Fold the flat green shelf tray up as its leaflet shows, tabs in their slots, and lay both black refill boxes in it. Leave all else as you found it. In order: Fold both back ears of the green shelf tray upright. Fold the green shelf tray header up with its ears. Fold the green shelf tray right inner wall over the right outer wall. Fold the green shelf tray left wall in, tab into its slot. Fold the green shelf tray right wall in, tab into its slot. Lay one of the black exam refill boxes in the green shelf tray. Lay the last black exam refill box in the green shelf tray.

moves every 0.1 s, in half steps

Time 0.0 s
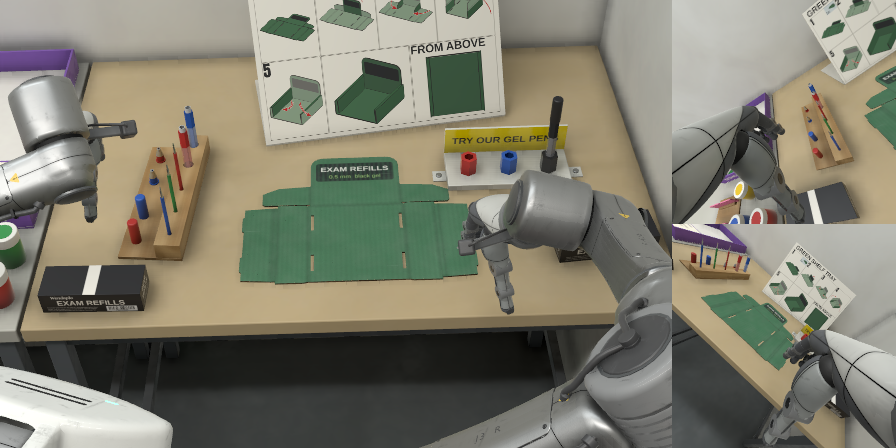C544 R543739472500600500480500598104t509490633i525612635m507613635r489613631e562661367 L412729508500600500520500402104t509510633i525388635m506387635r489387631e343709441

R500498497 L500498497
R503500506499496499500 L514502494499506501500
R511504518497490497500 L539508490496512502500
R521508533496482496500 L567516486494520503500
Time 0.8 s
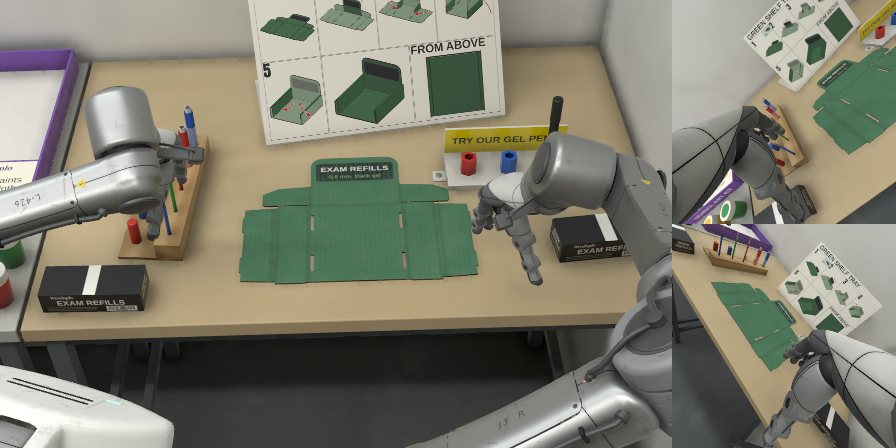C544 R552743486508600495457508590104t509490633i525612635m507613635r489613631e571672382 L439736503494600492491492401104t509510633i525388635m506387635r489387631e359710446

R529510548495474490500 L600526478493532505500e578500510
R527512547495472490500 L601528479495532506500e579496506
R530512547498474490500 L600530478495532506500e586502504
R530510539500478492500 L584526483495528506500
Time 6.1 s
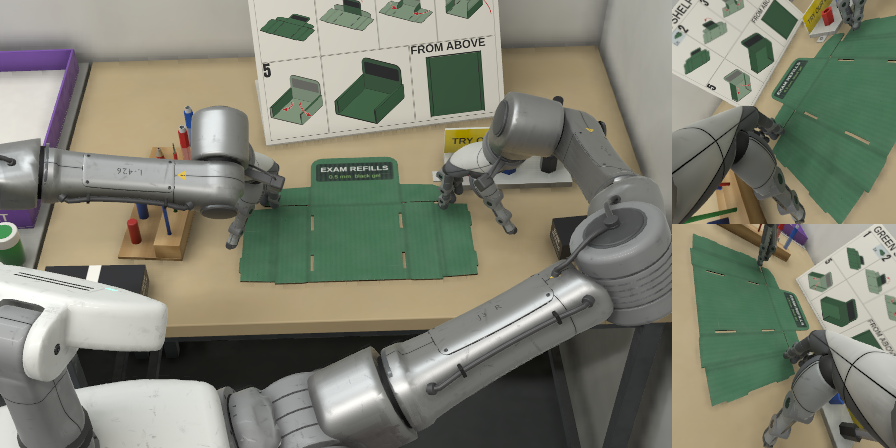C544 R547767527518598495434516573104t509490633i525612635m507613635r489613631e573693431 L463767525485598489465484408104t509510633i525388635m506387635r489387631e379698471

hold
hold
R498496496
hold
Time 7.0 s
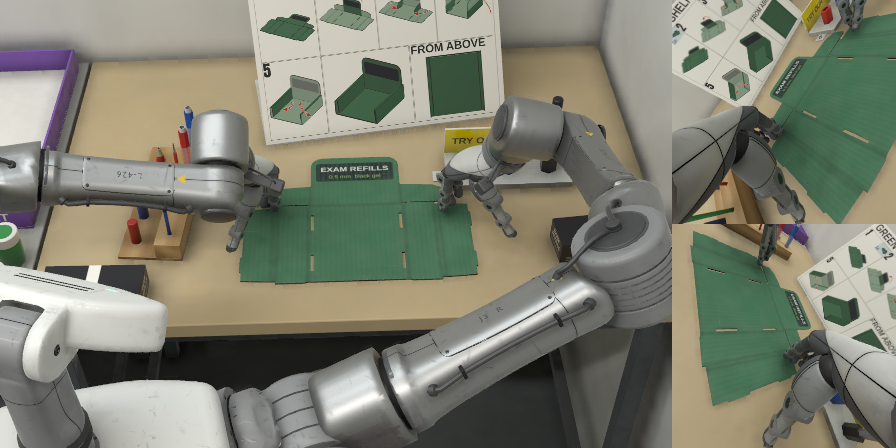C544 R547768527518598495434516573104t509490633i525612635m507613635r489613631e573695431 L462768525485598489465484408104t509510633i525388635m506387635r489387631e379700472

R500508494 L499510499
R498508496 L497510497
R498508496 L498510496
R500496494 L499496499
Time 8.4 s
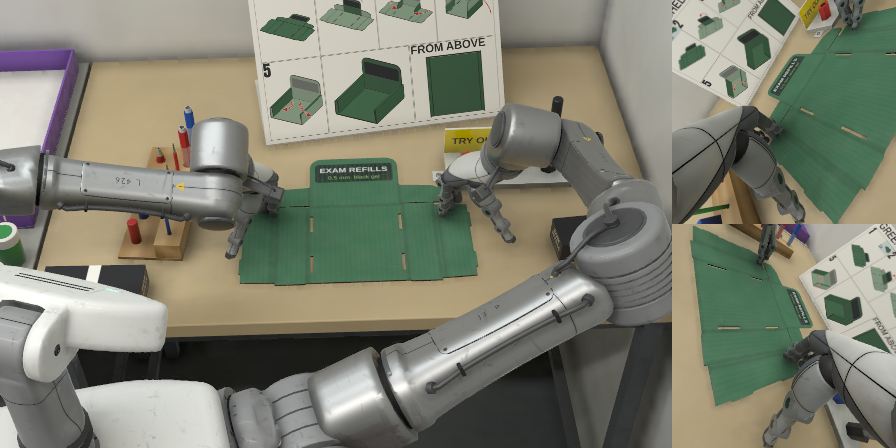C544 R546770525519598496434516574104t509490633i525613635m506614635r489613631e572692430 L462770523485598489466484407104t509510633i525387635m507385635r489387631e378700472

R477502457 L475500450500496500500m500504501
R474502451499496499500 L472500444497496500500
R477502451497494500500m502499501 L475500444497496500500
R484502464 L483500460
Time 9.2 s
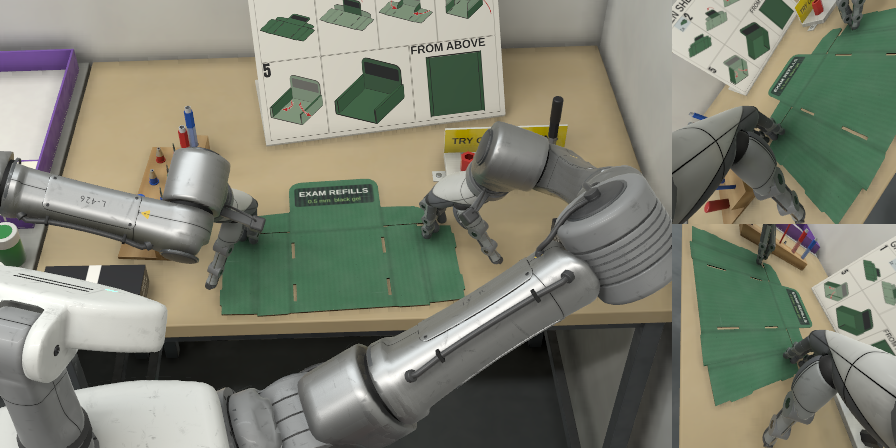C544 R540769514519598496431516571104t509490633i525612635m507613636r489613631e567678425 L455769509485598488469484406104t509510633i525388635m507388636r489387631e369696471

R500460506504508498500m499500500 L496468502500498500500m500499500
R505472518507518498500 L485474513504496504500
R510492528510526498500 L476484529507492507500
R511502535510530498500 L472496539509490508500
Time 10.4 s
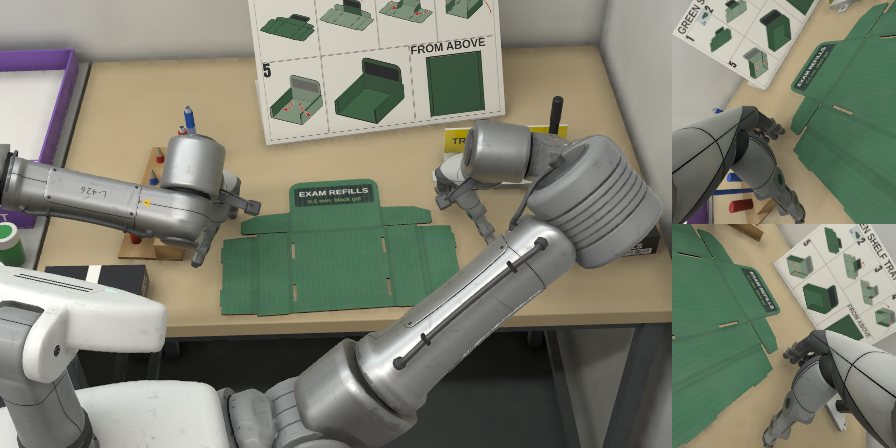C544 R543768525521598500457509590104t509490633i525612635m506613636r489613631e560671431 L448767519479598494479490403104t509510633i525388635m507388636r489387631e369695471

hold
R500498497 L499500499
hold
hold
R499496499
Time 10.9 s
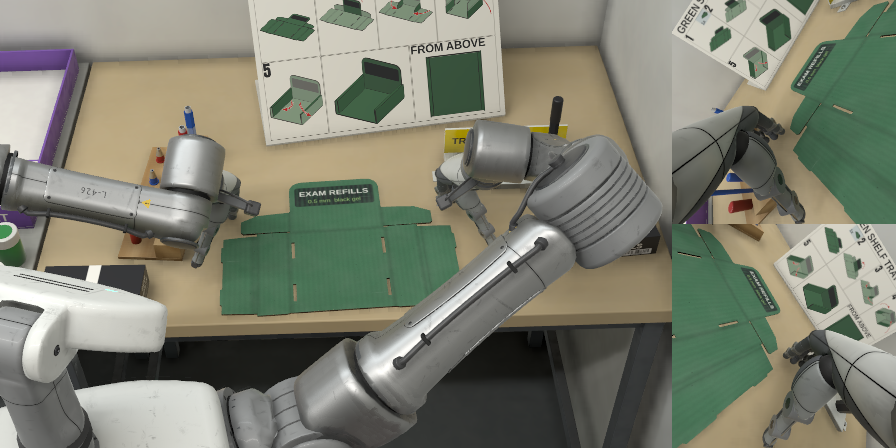C544 R544768525521598500457509590104t509490633i525612635m506613636r489613631e560671431 L448768519479598494479489403104t509510633i525388635m507388636r489387631e369695471

hold
hold
R498504490500496500500 L492504488500502500500
R495510485500494500500 L488510478
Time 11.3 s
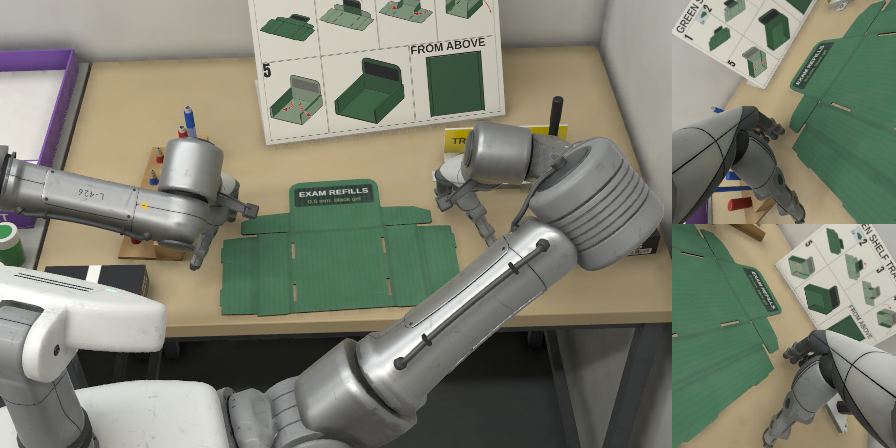C544 R543769525521598500456509589104t509490633i525612635m506613636r489613631e560672431 L447769518479598494478489403104t509510633i525388635m507388636r489387631e368695471

R492514488 L491514483500502500500e494502500
R494514492501498499500 L501514493
R491510495 L508508500
R487502496 L511504500
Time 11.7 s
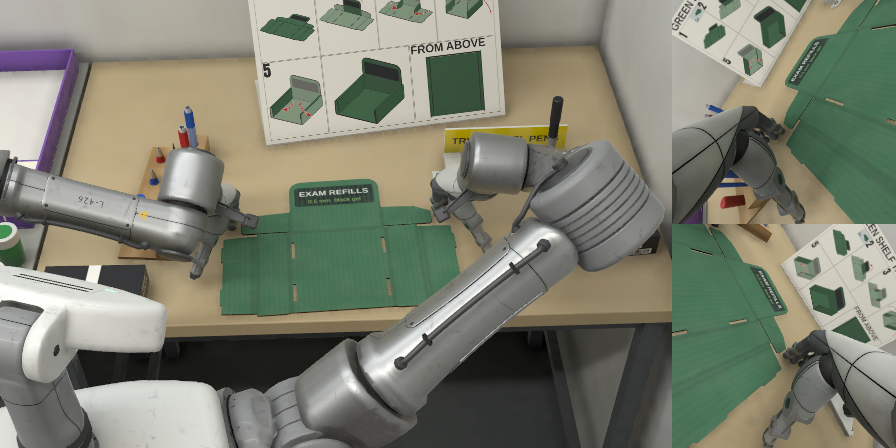C544 R542772524522598501455509589104t509490633i525612635m506612636r489613631e561673431 L448771517479598494477489403104t509510633i525388635m507388636r489387631e368696471

R484498496 L513498498
R484498496m500501499 L511498497
L507498498
R496496496
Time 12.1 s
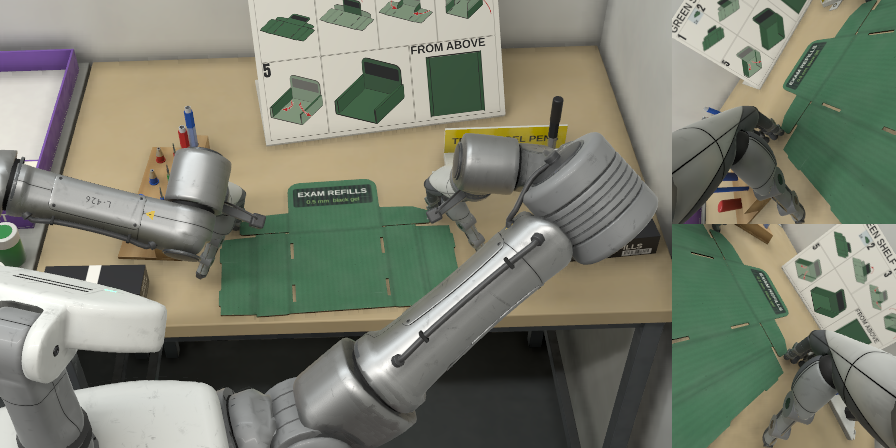C544 R540772524522598501455509589104t509490633i523611635m506613635r489613631e559671432 L450771517479598494478489403104t509510633i523389635m506388636r489387631e370696471

R497492497i503502499 L503494497i503499500
R497490497i504502499 L503490497i503498500
R494484497i504504499 L503484497i504497499
R493476496i504505499 L503478497
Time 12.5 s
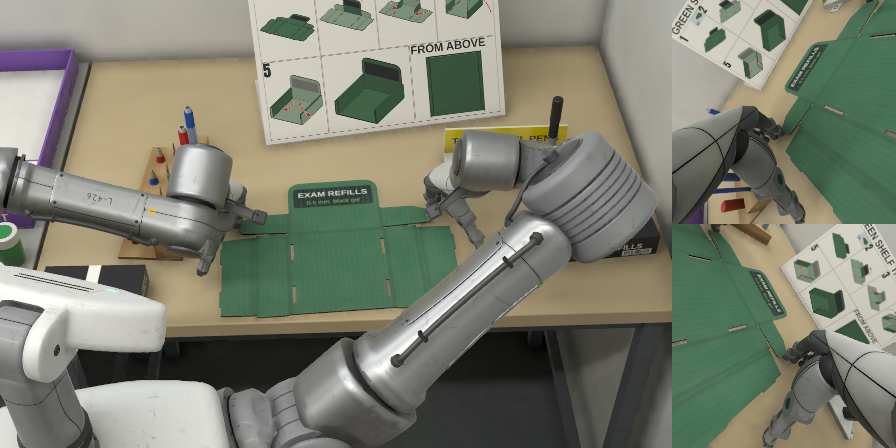C544 R539770524522598501455509589104t509490633i523609636m506613635r489613631e559670432 L450769517479597494478489403104t509510633i523390636m506388636r489387631e371695471

R490466496499496504500 L506468497500504497500
R487458496497494506500i505506498 L510458498500506494500i505495499
R477452498497494506500 L520452499498506493500
R469452498496492507500i506507498 L530450500498508493500i506494498
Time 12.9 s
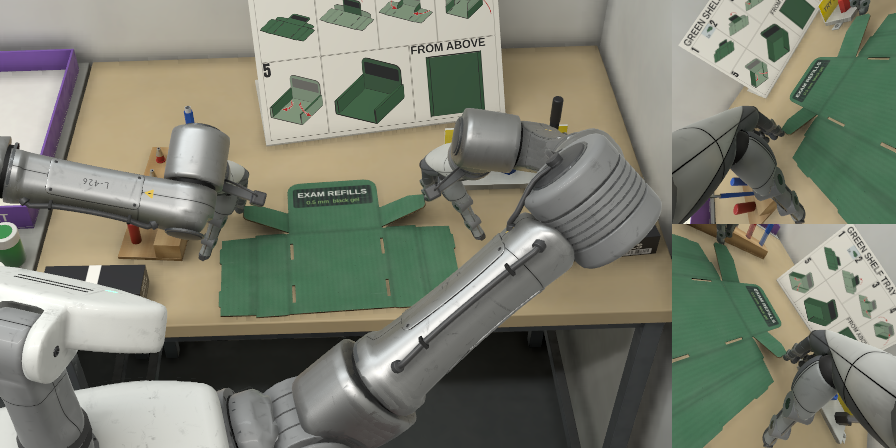C544 R536761524519598501453508588104t509490633i523609636m506613635r489613631e559669429 L453760517482598494476490404104t509510633i523390636m506388636r489387631e370692470

R460458499495490509500 L537458501498510490500
R455468499493488507500i507508497 L543468504497512489500i507493498e523496499
R449480499493490507500i508508497 L545482504495510490500
R448494498493490507500i508508497 L550494505494510492500i508493498
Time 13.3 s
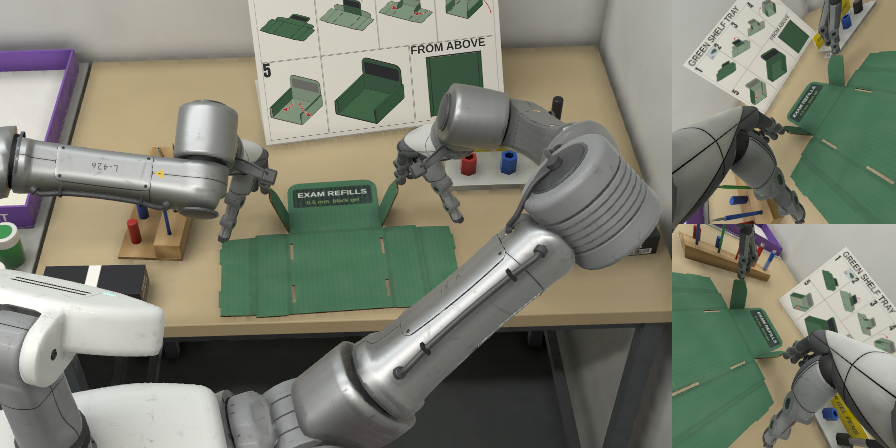C544 R527753523512599500447507585104t509490633i526613634m506613635r489613631e558668428 L462753518488599495469491405104t509510633i526386634m506388636r489387631e374690469

R449512499492490506500e501514525 L550512505493508493500i506495498
R453526500490492505500e498516531 L548524507494508495500
R462532497492494503500i500496501 L543538504494508495500i501504502
R467530497494494503500i499493503 L537546501494506495500i500504502
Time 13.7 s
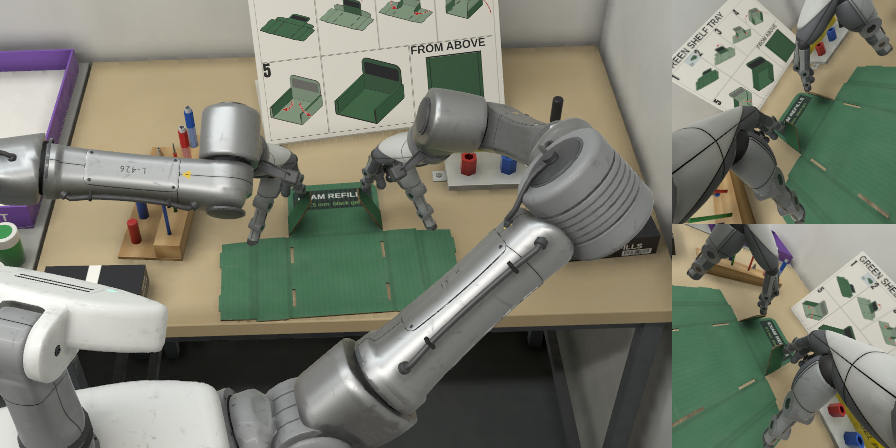C544 R517759524509600495442509581104t509490633i531619632m506613635r489613631e558671433 L473759520493599492463490407104t509510633i531383633m506387636r489387631e381695470

R474524495496494504500i498492503 L528544496495506493500i499503501
R483524495496496504500i497491503 L520544496i496504501
R487526496497498503500i497491503 L511542500500502497500i495502501
R487530496i496491502 L506534500i497500500e509522503
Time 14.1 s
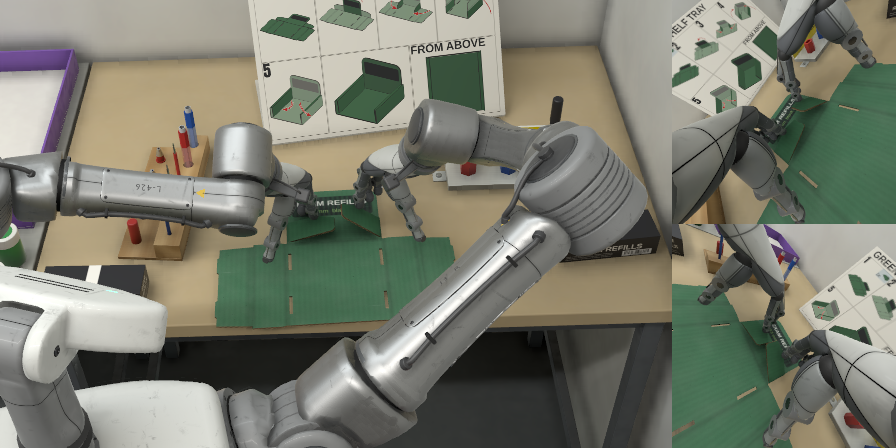C544 R514765524506600493440509580104t509490633i527610635m506613635r489613631e558673437 L477769520495599490461489409104t509510633i527390636m506387636r489387631e384703472

R487532496i496492502 L500520497i497498499e507510501
R491530497 L498506496i498497499
R496522496i498493502
Li499497499
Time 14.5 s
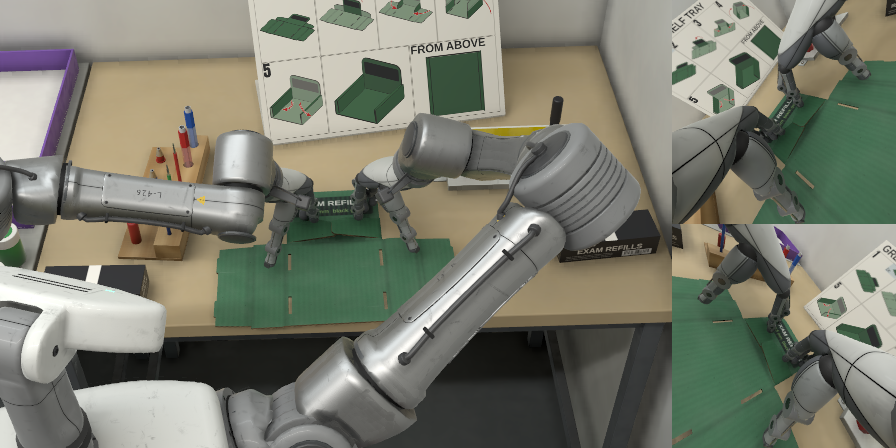C544 R512770524506600494440508580103t509490633i523605637m506613635r489613631e557675441 L477770520496600491461490409104t509510633i525388635m506387636r489387631e384704472

R503490494 L497498500
R504470496 L497488500i499498499
R503448497i501496501 L496462499
R504430496i501499500 L493432496
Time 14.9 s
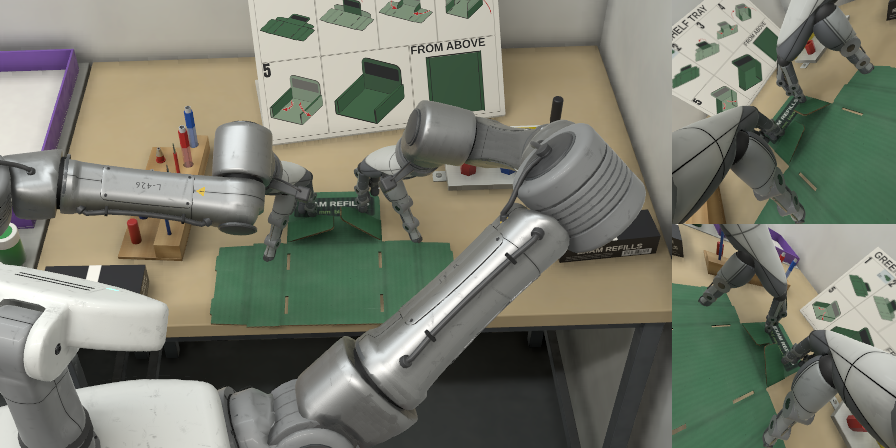C544 R513763524506600493440509580101t509490633i523601638m506613635r489613631e558673438 L477765520496599491461490409104t509510633i523389635m506388636r489387631e384702472

R513418495i501506499e505488474 L486412495i501498499
R518420498i501510498 L483412489500502500500
R519452509500496500500i501510498 L495446468506512500500i501497499e480466492
R514482521499494499500 L508486442511524500500e479482497
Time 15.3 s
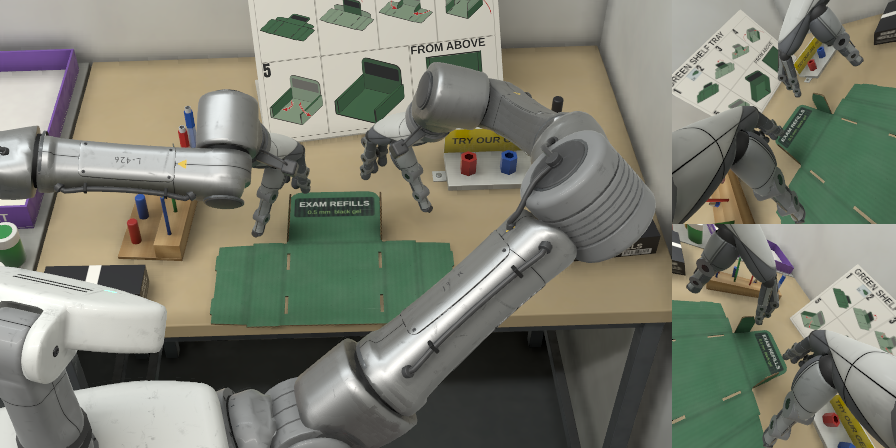C544 R516750525506600494439509578104t509490633i525610635m506613635r489613631e559671433 L475751516495600494455493411104t509510633i524391636m506387636r489387631e380693470

R512500525499492499500 L514506429513530498500e477496501
R512500525500492500500 L511512429513530498500
R511498524500492500500 L508532439510524498500
R511498524500494500500 L507556454506516497500
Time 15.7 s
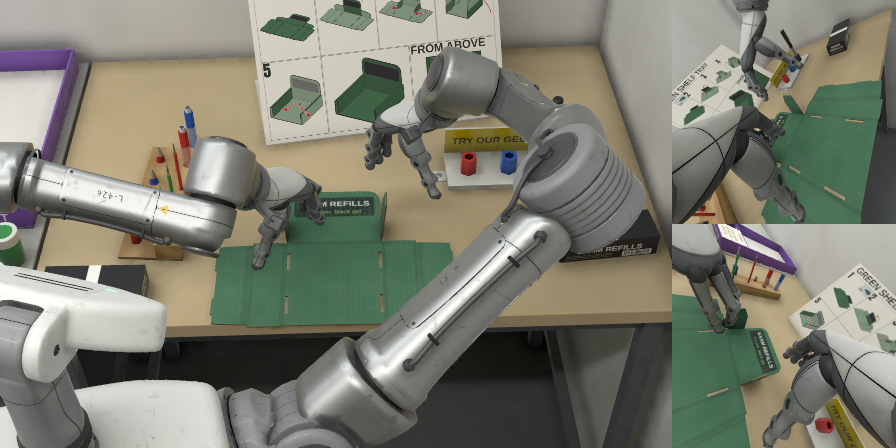C544 R519750531507600493434510575104t509490633i525612635m506613635r489613631e558673438 L478756503496600504439501421104t509510633i524390636m506387636r489387631e375693470

R511500521500494500500 L503568476501510499500
R508500518501494499500 L500564492500504500500
L498538496
L498512496
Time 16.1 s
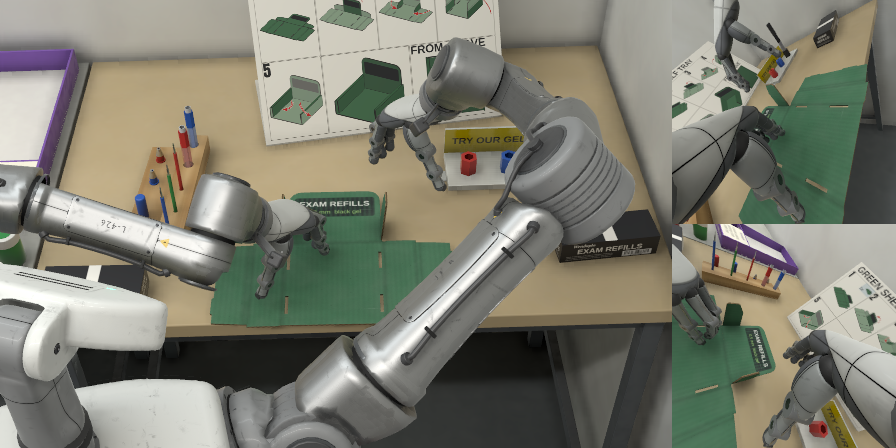C544 R521751535507599493432510572104t509490633i525612635m506613635r489613631e556674442 L479767501497600504436501423104t509510633i524390636m506387636r489387631e375702472

R498496496500500500500
hold
hold
R498498496 L487508482500518500500e480502501
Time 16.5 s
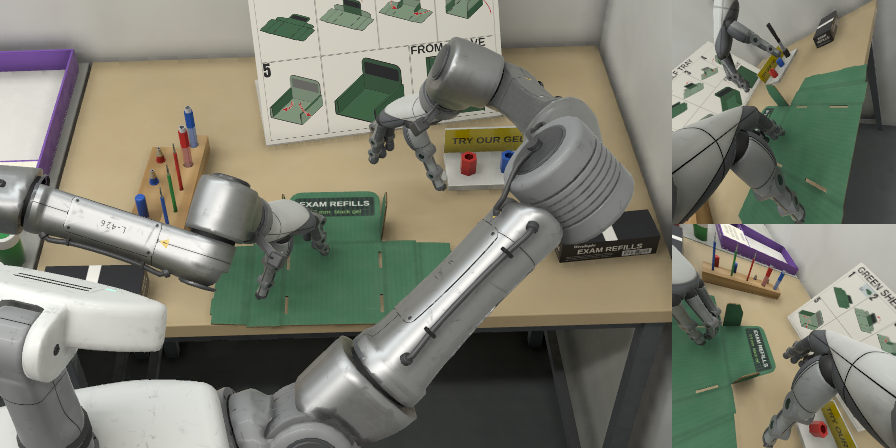C544 R521750535507599493432510572104t509490633i525612635m506613635r489613631e556674442 L478767500497600504435501424104t509510633i524390636m506387636r489387631e375702472

L476518467500534500500e460506501
L479526475500524500500
L491528492500508500500
R501498499 L502518504
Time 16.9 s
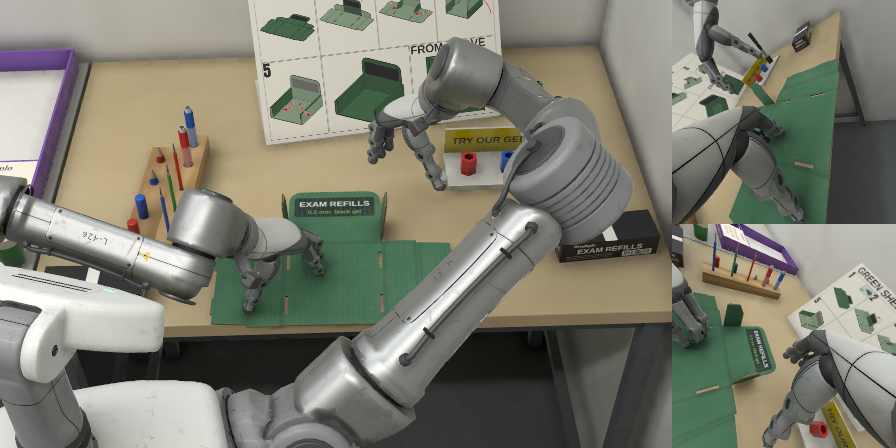C544 R520750535507599493432510572104t509490633i525612635m506613635r489613631e556674442 L476772497498600506425502434104t509510633i524390636m507389635r489387631e369705473

R506498500500502500500 L505506513
R506498503 L507506528
R506500505501504501500 L509504544m500498500
R507500507 L507504542
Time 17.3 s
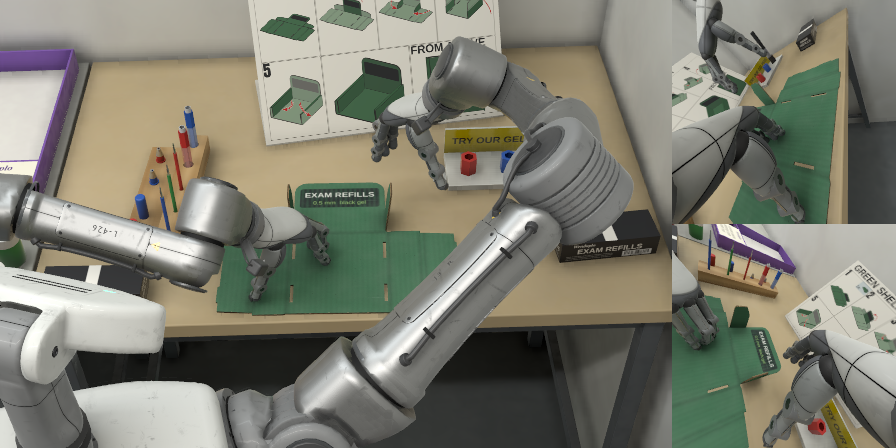C544 R522751536506600493433509574104t509490633i525612635m506613635r489613631e556674442 L477773504498600506425502434104t509510633i524390636m507389635r489387631e371706473

R507498504 L505504530m499497500
L502504515499498501500
hold
R497498497 Li501497499
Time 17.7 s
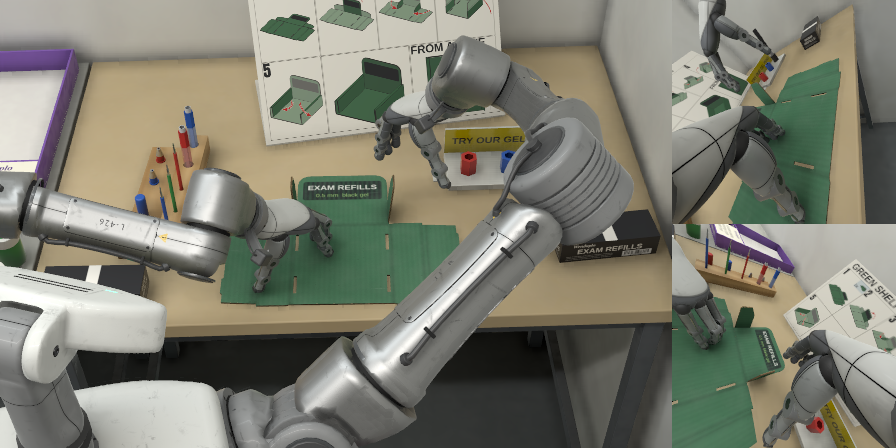C544 R523751537506600493433509574104t509490633i525612635m506613635r489613631e556675443 L478773507498600506425502434104t509510633i525389635m507388635r489387631e373706473

Lm498497501
R500502497 Li501496499
R505526494497502497500 L497506500i500498499
R508550491496502496500 L497508500i500499500
R505552494498500496500 Lm499498500
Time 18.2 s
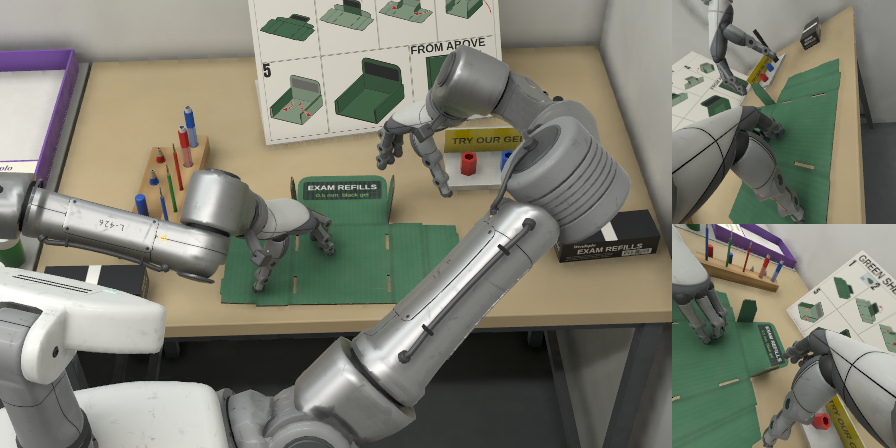C544 R524756536508599491434512574104t509490633i525612635m506613635r489613631e556675444 L478773507498600506425503434104t509510633i525387635m506387636r489387631e373706473

R503538494
R501516479500500500500
R499496460
R495480452 Lt500499500
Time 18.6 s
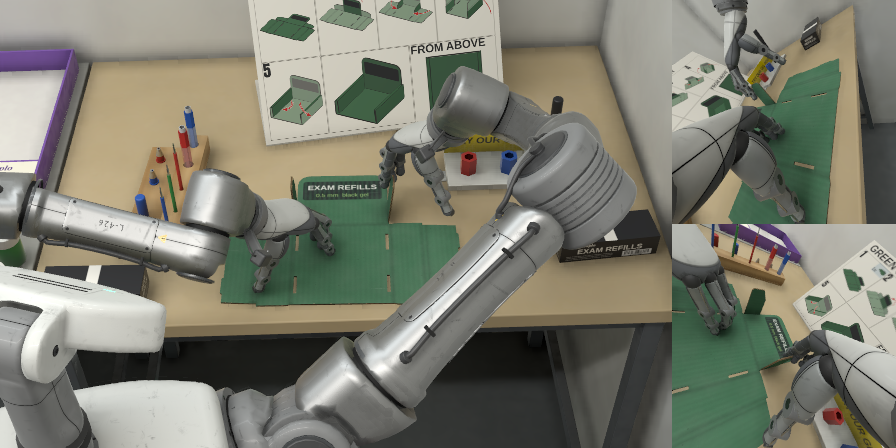C544 R524761532508599491434512574104t509490633i525612635m506613635r489613631e558677442 L478773507498600506425503434104t509511633i525387635m507387635r489387631e373706473

R495472452e525502458
R495474446m501498501e527506457
R493482439e524504454
R493494434m502495501 Lm498500500
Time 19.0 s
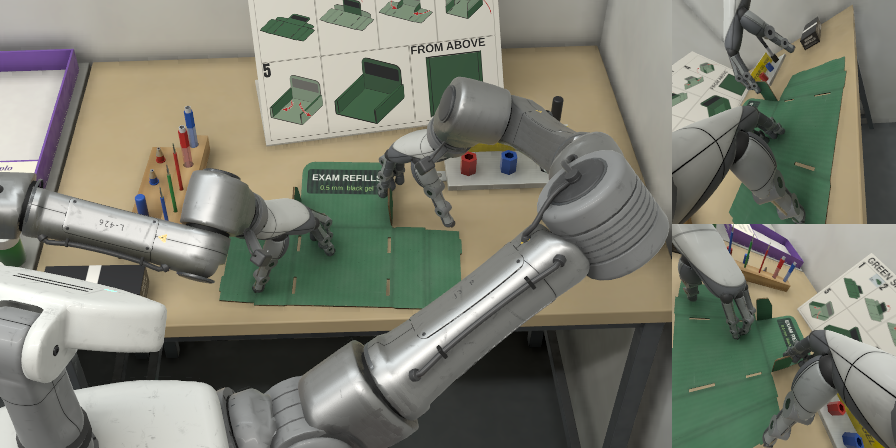C544 R523757521508599492434512575104t509490633i525613635m505616635r489613631e564677431 L478773507498600506425503434104t509511632i525387635m507385635r489387631e373706473

R493504434m503494501
R495516441 Lt500498500m498502500
R498526452m504494501 L499506499t500497500m498502501
R503528465m503494502 Lm499503501
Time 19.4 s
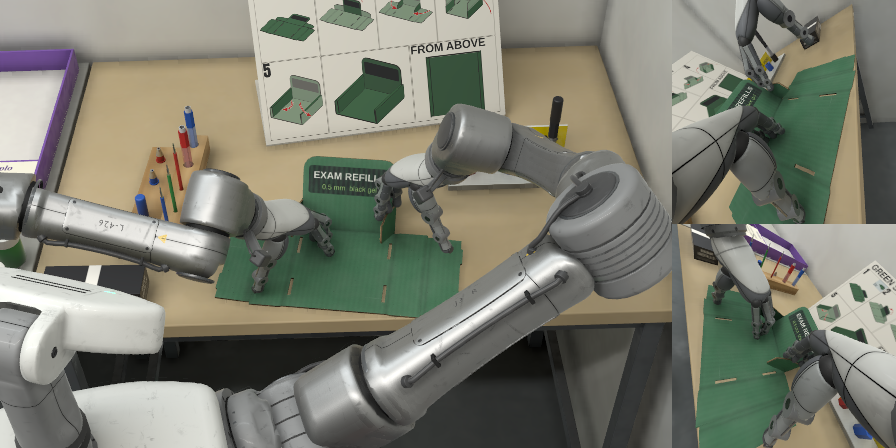C544 R522758510508599493434510575104t509490633i525612635m507614634r489613631e564673422 L478773507498600506425502434104t509511632i525387635m506384634r489387631e373706473

R503524476m501494502 Lt501496501m499504501
Rm499500501 Lt501496501
Rr501494502 Lm500504502
Rm498501500r502493503 Lm500505502
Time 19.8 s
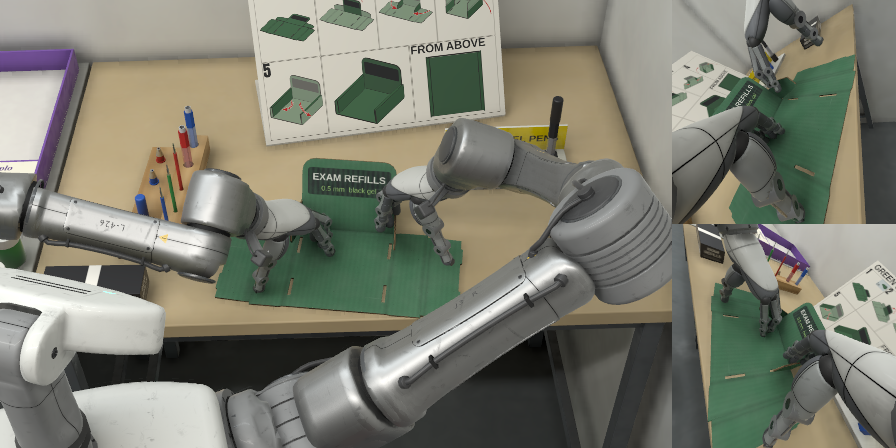C544 R522760507507600494434509575104t509490633i525612635m508611636r487618629e564672420 L478773507498600506425502434104t509509632i525387635m506385635r489387631e373706473

Rr502492503 Lt501496501
Rm498501499r502491503 Lm500505501
Rr502490503 Lm500506501
Rr503489503
R503512494r503489503 Lm501506501
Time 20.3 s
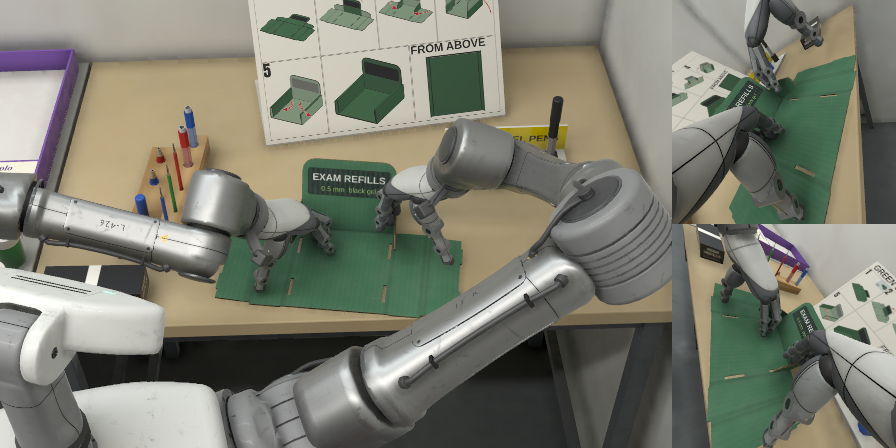C544 R522760507507600495434509575104t509490633i525612635m506612635r488617630e564672420 L478773507498600506425502434104t509509633i525387635m506385635r489387631e373706473

R503512491r502489503 L497510497499498499500m501507501
R501512490r501489503 L497512497
R501512487m501500500 L497514497500500500500
R502514486r500492502
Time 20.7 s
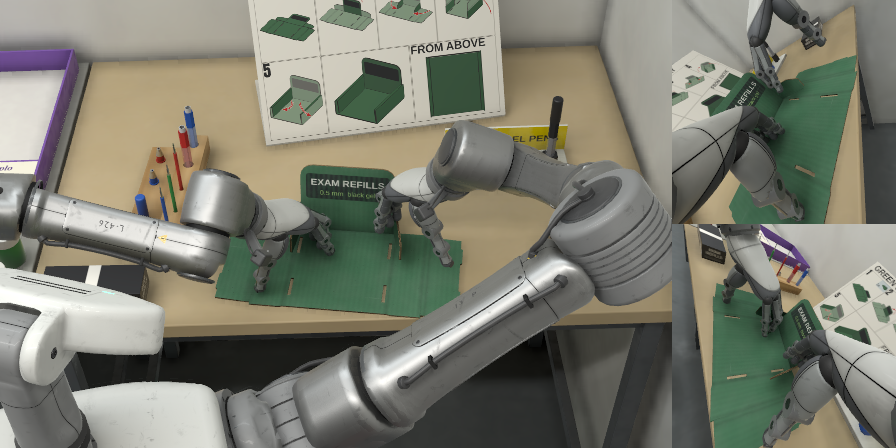C544 R522761506507600494434509575104t509490633i525612635m506612635r490610632e564672420 L478773507498600506425503434104t509508633i525387635m506387635r489387631e373707473

R502514486r499495502
R501514487r499498501
R499514486r499499501
R501516487r499499501
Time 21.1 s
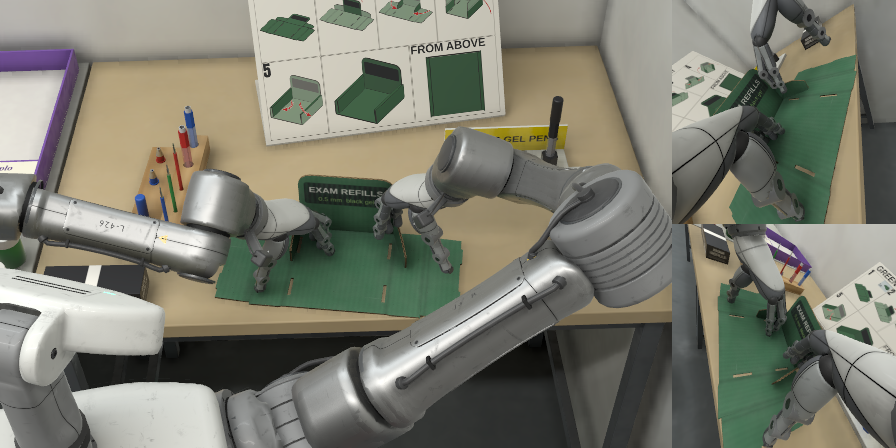C544 R521761504508600495434509575104t509490633i525612635m507612635r489610632e564671418 L478773507498600506425503434104t509508633i525387635m506387635r489387631e373707473

R501516490r500499501
hold
Rr501498501
hold
Rr502498501
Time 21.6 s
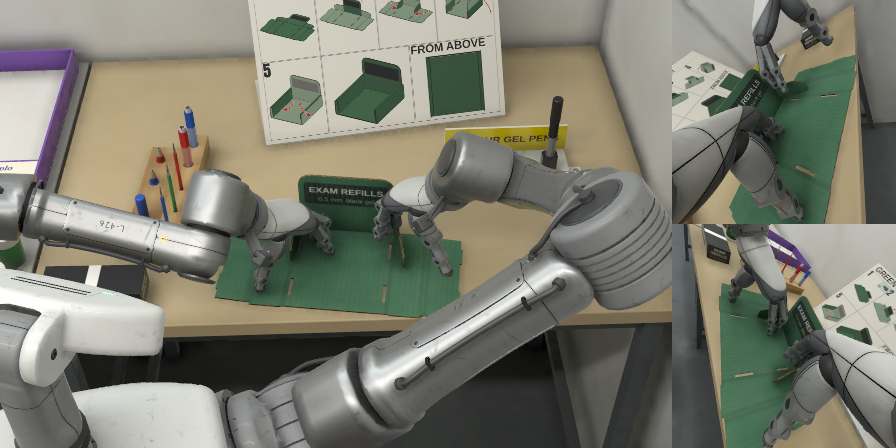C544 R521762503508600496434508575104t509490633i525612635m507612635r488612632e563671418 L478773507498600506425503434104t509508633i525387635m506387635r489387631e373707473

hold
hold
Rr502499501
Le495548506
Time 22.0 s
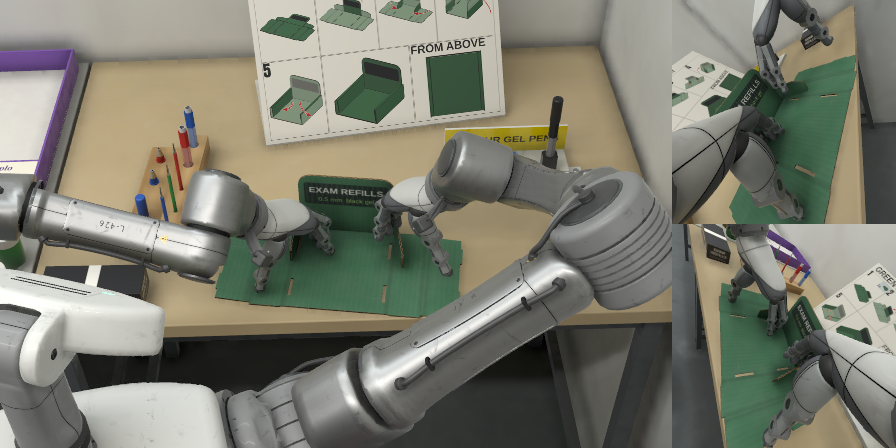C544 R521762503507600496434508575104t509490633i525612635m507612635r488613632e563671417 L478773507498600506425503434104t509508633i525387635m506387635r489387631e373707473

Rr502499501 Le488574508
Le489586506
Re501508517 L499508499t501493503i500504501r500502500e494578503
L497482497499504499500t501491502i500507501m500507501r500506500e494534503
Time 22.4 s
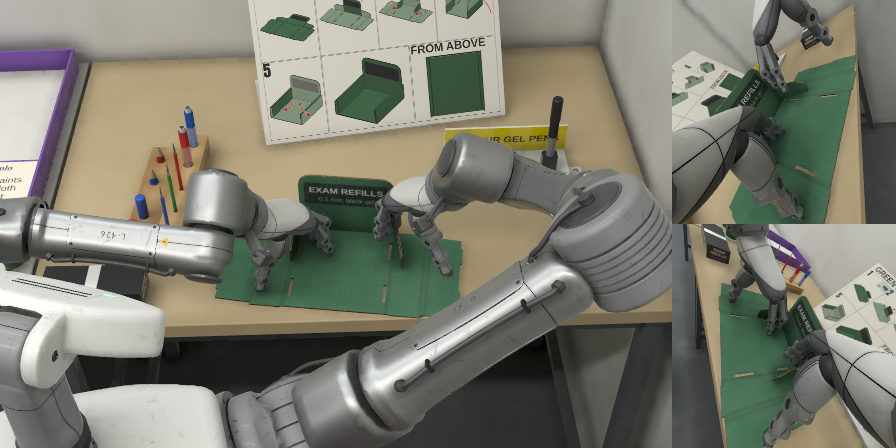C544 R521762503507600496435508575104t509490633i525612635m507612635r489613632e563671417 L478772507498600506425502434101t509507634i525390635m506389635r489388631e371721474

L496450496500510500500t502488501i500510500m500509500r500509500
L497414494500514500500t501493499i500510499m500509499r500510500
L500400497499512501500t500497499i500510499m500510499r500510500
Rr501500500 L506412511497496500500t500501498i500510500m500511500r500510500
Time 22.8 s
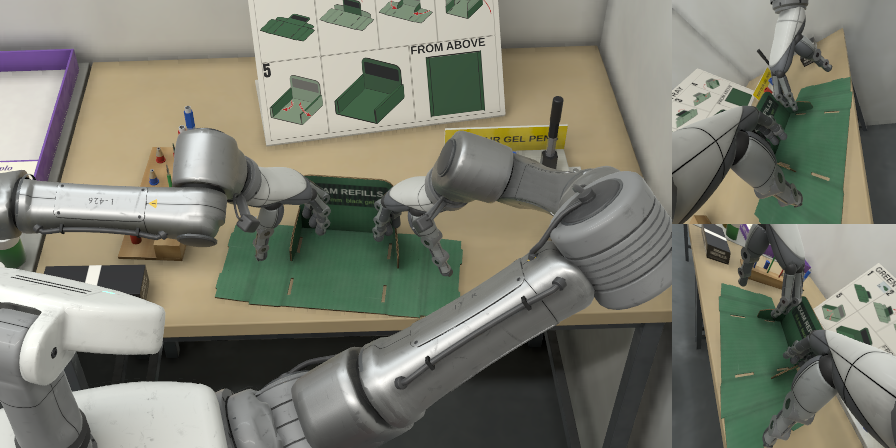C544 R521762503507600496434508575104t509490633i525612635m507612635r489613632e563670417 L478755507498600505420502440078t511496635i525403635m506402635r489401631e370713474

Rr501499500 L515434522499480499500t500500498i500510500m500511500r500511500
L519458529499468499500t501495499i500511500m500511500r500511500
Rr500499501 L518474530499462499500t501492500i500511500m500511500r500511500
L518482530499462499500t502490500i500511500m500511500r500511500e548478493
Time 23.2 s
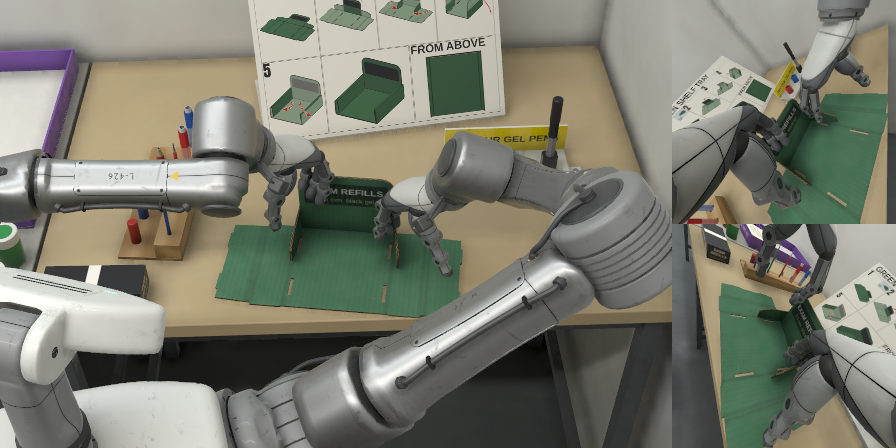C544 R521762503507600495434508575104t509490633i525612635m507612635r490613631e563670417 L482746513498600503437501422059t512492634i525417635m506416635r489415631e378706473

L517480532500462497500t502489500i500511500m500511500r500511500e549476491
L517480532500462497500t502489500i500510500m500511500r500511500
Rr499499501 L518482530500462497500t502489500i500504500m500505500r500505500
L520482532500462497500t502490500i500503500m500504500r500504500
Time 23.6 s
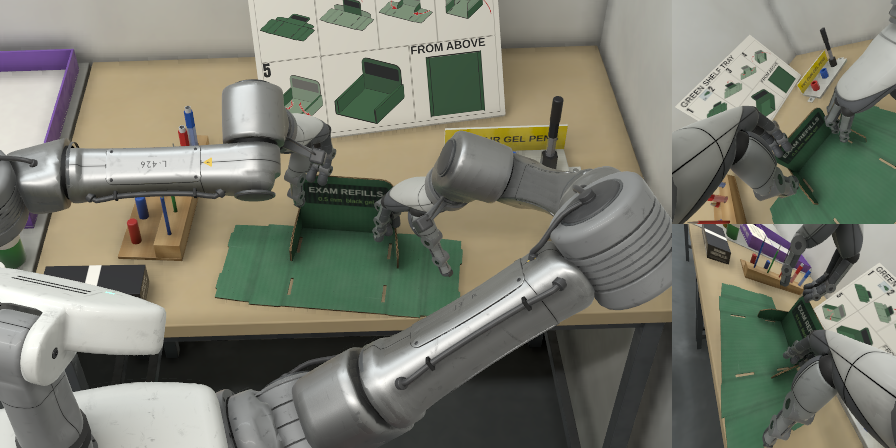C544 R521762503507600495434508575104t509490633i525612635m507612635r489613631e563671417 L486742520499600501462501408035t514478634i525427635m506427635r489426631e388701471

L518488533501466499500t500497500i500499500m501500500r500502500
Rr499499502 L512504531501478499500t501487497i499510498m500506498e546492488
L505510518t500500501i500501500m500501500e522492493
Lt500498501
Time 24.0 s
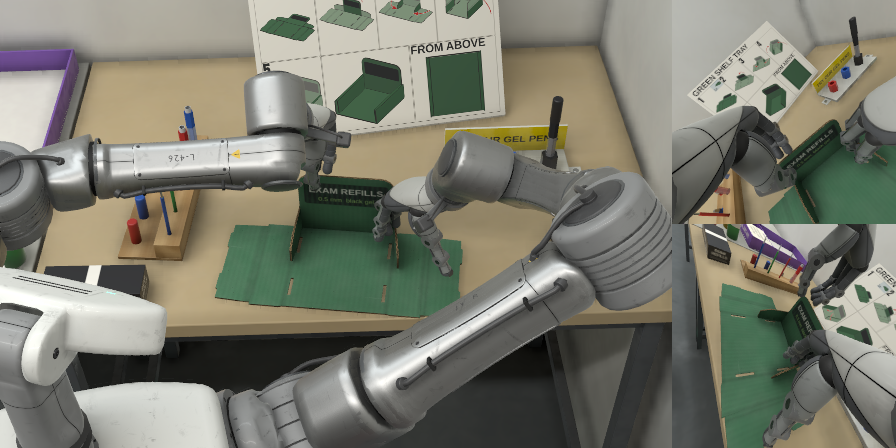C544 R521761503507600496434508575104t509490633i525612635m507612635r489613632e563671417 L488743525500600501474501403024t515471634i525431634m506430634r489428631e397699468

Lt500498500i500500501m500500501
L499500499500500500500t502481495i499509498m500505499
Lt500495499i500501500m500501500
Rr500499500 Lt499503502i500499501m500501501r500502500
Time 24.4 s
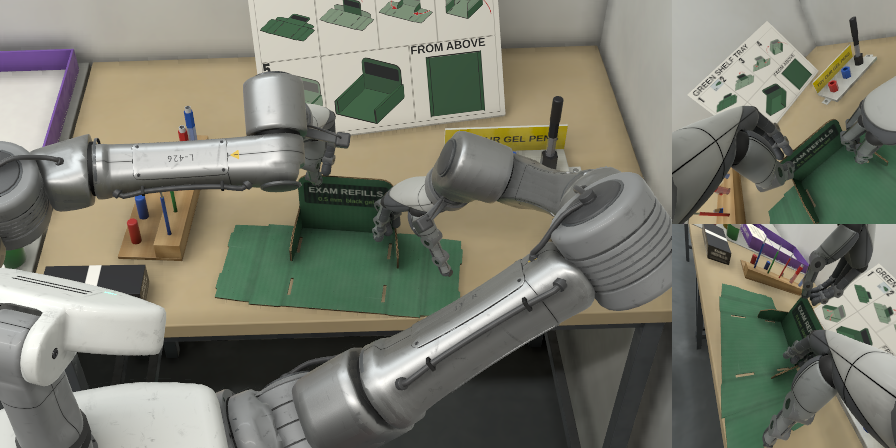C544 R521761503507600496434508575104t509490633i525612635m507612635r489613632e563671417 L488743525500600501474501403013t517462632i524434634m506432635r489428631e397699468

Lt499506503i501500502m500502501r500505500
Lt500500501m500505500r500505500
Lt501495500i500506500m500506500r500505500
Rr499499501 Lt501495500i500507500m500505500r500505500
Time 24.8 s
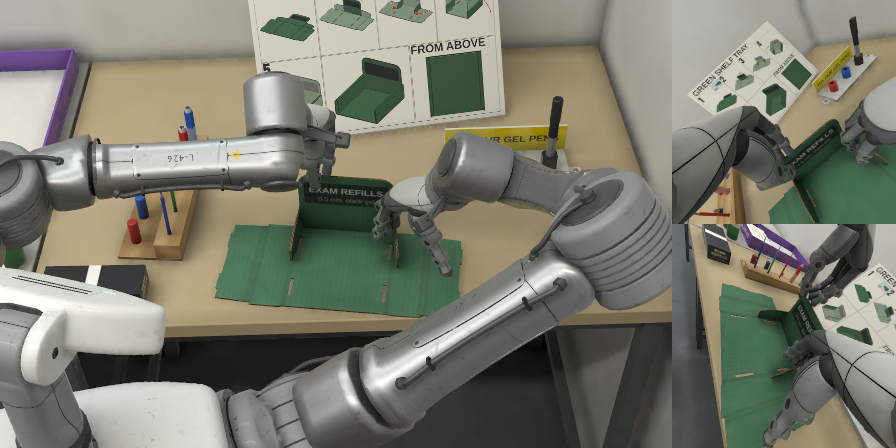C544 R521762503507600495434508575104t509490633i525612635m507612635r489613631e564671417 L488743525500600501474501403011t516464634i525437636m507437636r489434631e397699468

Lt501496500i500507499m500505500r500505500
Lt501496500i500507499m500506499r500505500
Lt501496500i500505500m500505500r500505500
Lt501496500i500503500m500505500r500505500
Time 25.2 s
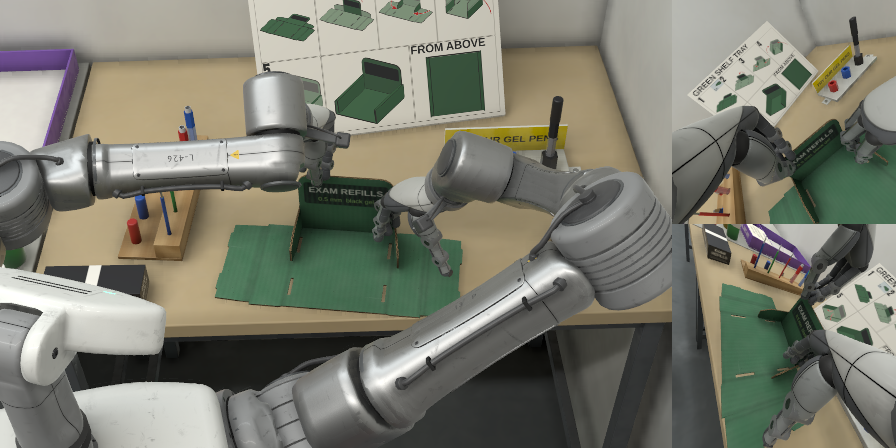C544 R521762503507600495434508575104t509490633i525612635m507612635r489613631e563671417 L488743525500600501474501403000t517459634i525444636m507443635r489440632e397699468

Lt501496500r500505500
Lt501496500r500504500
Lt500496499i499503499m500501499
Lt502484493i497510496m500505497
Lt502482492i497511495
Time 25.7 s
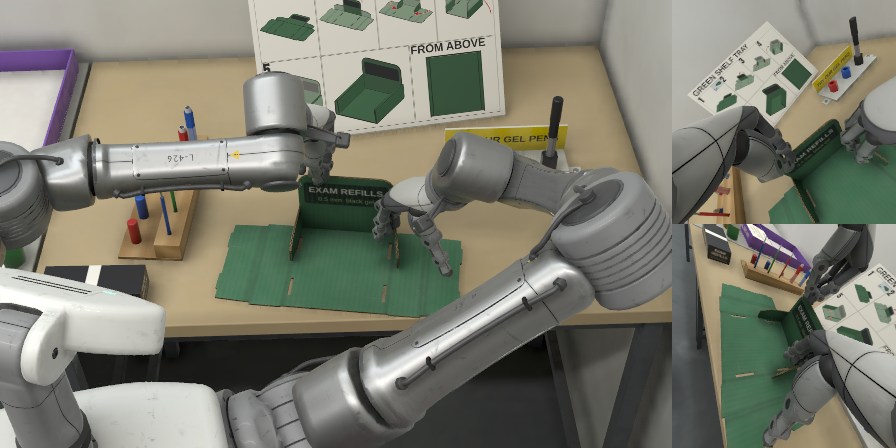C544 R521762503507600495434508575104t509490633i525612635m507612635r489613631e564671417 L488743525500600501474501403000t518454633i524445635m507446634r489445632e397699468

Lt501491497i499506498m500502499
Lt500499500i500502500m500500501
Lt500500499i500502499
Lt500499499
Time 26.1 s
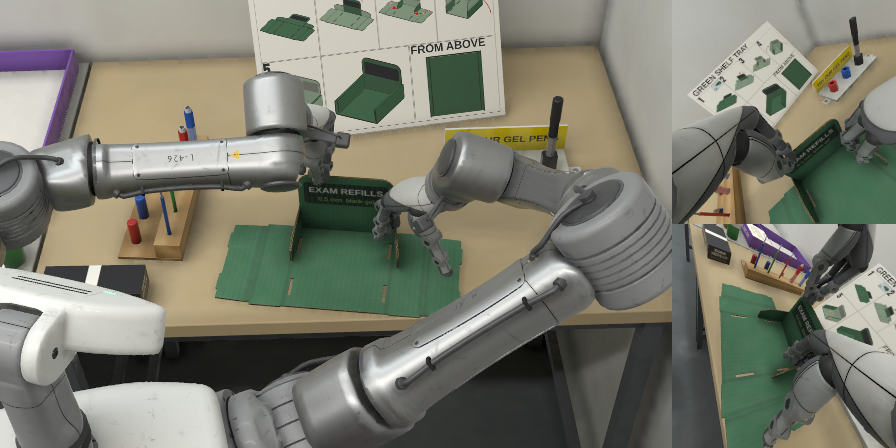C544 R521762503507600495434508575104t509490633i525612635m507612635r489613631e564671417 L488743525500600501474501403000t517456634i525445636m507446635r489445632e397699468

hold
Lm500500499
hold
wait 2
L500494506498498490500t500499500i499500500m500498501r500498500
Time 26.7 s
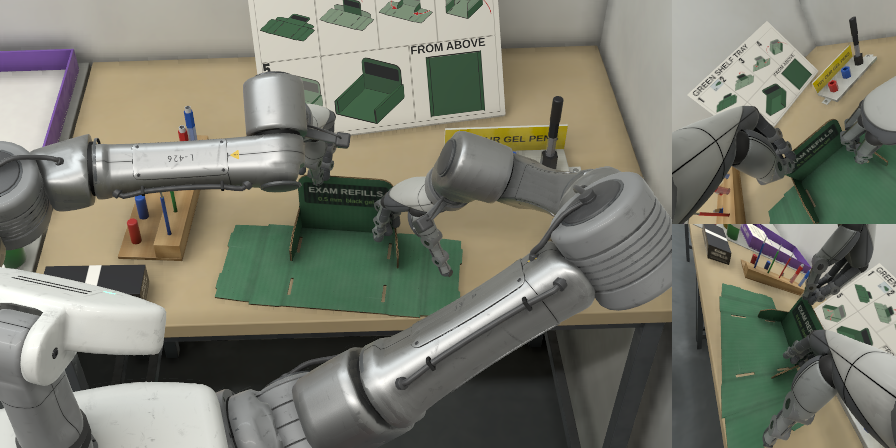C544 R521762503507600495434508575104t509490633i525612635m507612635r489613631e564671417 L488743525501600501474501403000t517456633i525445635m507446634r489445632e397699468

L500490511495496479500t499505501i501493501m500491501r500492500
L499492516493494475500t498512501i501485501m501483502r500489500
L499496518495496476500t498514501i500485500m500486500r500486500
L502506513498498485500m499491500r500490500
